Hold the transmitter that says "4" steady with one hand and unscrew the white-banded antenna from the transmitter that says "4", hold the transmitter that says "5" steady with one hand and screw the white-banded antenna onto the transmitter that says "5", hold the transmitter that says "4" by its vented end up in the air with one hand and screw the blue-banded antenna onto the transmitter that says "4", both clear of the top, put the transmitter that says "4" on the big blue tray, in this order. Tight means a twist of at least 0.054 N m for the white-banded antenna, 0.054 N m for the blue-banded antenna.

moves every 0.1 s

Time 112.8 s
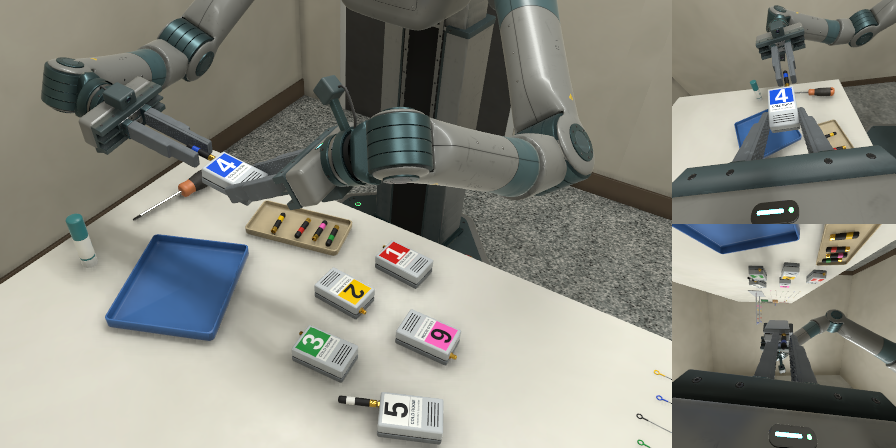C540 R451622434585515450552488585019e423632545 L467625420426551544551500586049e579624437

hold
hold
R500499502500500500482
hold
hold
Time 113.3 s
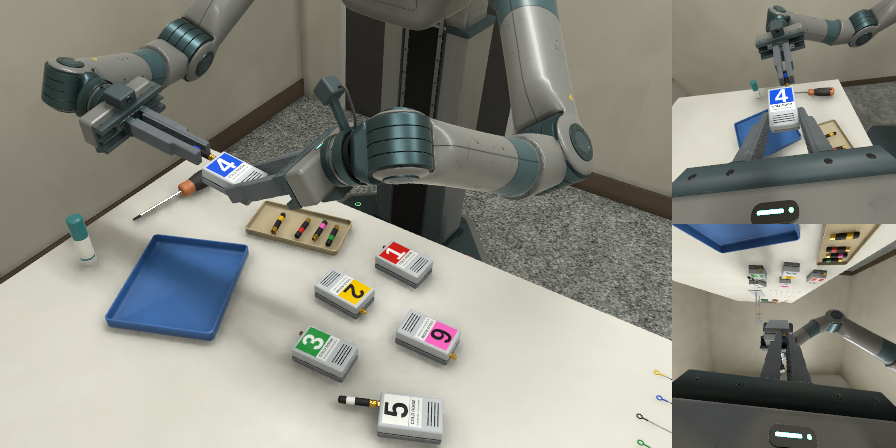C540 R451622434585515450552489585009e423632545 L467625420426551544552500586049e579624437

hold
R500498502504501498500
R500498502513502493500
R500499502525505485500
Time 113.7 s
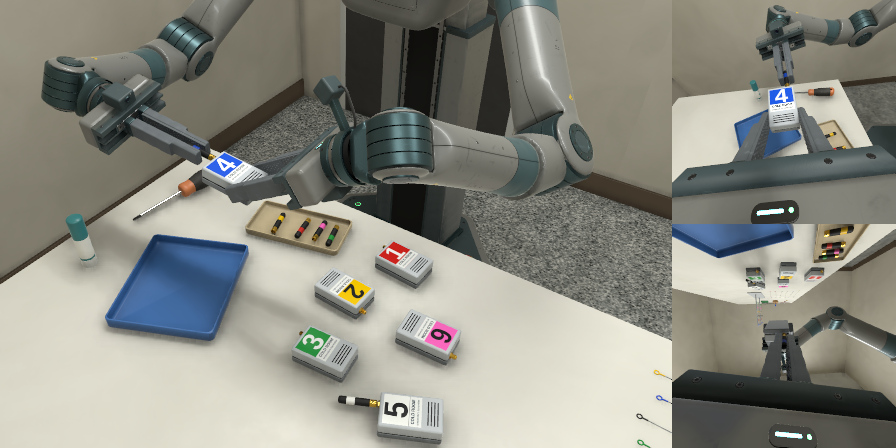C540 R451622434585515450552478582009e423632545 L467625420426551544551500586049e579624437

R500499501538507478500
R500499502546508473500
R500498502550509471500
R500499502551509470500e498497500
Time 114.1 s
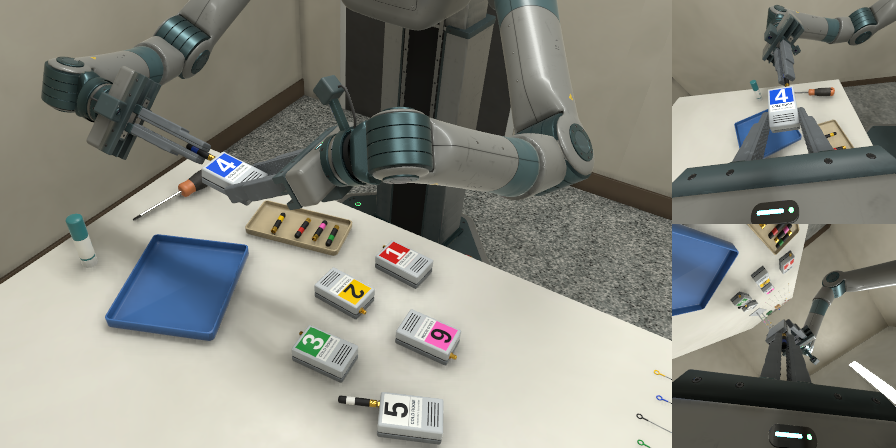C540 R451622434585515450542424549009e421631546 L467625420426551544551500586049e579624437

R500499502551509470500
R500499501551509470500
R500499501552509470500
R500499502552509470500
